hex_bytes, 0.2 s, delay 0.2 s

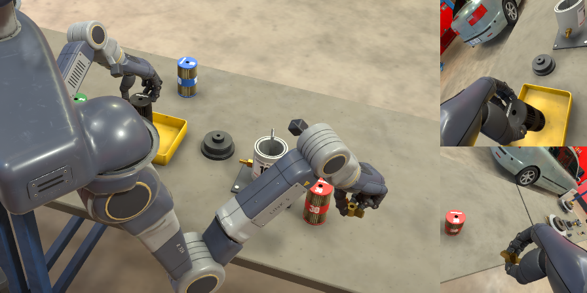R 281 902 838, 0 100 0, 86 0 51, 13, tips 14 32 124, 23 60 125, 6 62 125, -10 43 56, -22 42 51. L -161 1008 1282, 0 100 0, -88 0 -47, 48, tips 15 -15 124, 21 -78 125, 4 -78 125, -13 -71 122, -28 -74 109. Base. Camera 1145, 2 67 74, 100 -4 0

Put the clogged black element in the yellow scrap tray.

800800800800800800FFF800800800800800800800800800800800800800800800801800853800800800A5D800800800800800800800800800800800800800800800800800800
